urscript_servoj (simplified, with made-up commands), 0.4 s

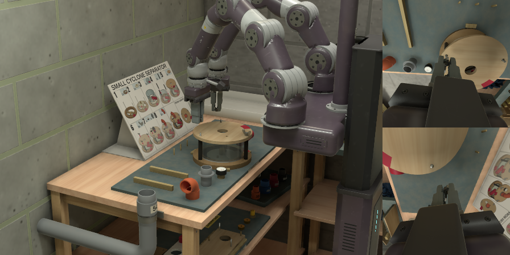R joints 2 31 24 93 -1 31 -110, 466 -207 163, 1 -1 -100, 95 31 1, 12. L joints -27 36 15 92 0 36 20, 443 -5 181, 0 0 -100, -11 -99 0, 13. Torso joints 799. Base. Camera -494 1801 876, 44 -83 -34, -88 -47 0
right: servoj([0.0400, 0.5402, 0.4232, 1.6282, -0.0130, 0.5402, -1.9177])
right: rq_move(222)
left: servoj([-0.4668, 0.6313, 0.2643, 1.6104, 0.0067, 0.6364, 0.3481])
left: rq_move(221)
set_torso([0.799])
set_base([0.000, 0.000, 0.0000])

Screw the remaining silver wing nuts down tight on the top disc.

right: servoj([-0.0323, 0.4081, 0.4535, 1.7601, -0.0112, 0.5114, -2.5350])
right: rq_move(255)
left: servoj([-0.4735, 0.6350, 0.2766, 1.6190, 0.0099, 0.6118, 0.2991])
left: rq_move(254)
set_base([0.000, 0.000, 0.0002])
